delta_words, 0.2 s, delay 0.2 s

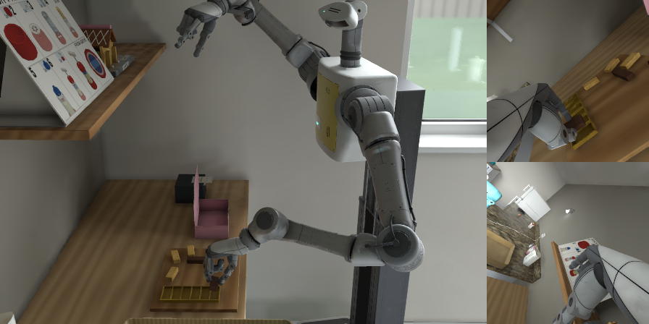R -150 274 1523, -44 87 -21, -40 -40 -83, 68, tips 9 -6 134, 17 108 136, 7 47 80, -10 44 72. L -83 875 1302, -23 97 -9, 97 22 -3, 8, tips 16 -34 134, 17 -67 135, 7 -49 68, -11 -47 60. Base. Camera 1784, 0 37 93, 100 1 0

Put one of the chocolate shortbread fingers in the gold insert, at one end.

R right 0 open 1t500500500i500500500m500500500r499499500 L down 15 tipaway 2 ccw 2 close 8t501489497i502511497m500500500r500501500 B500500500
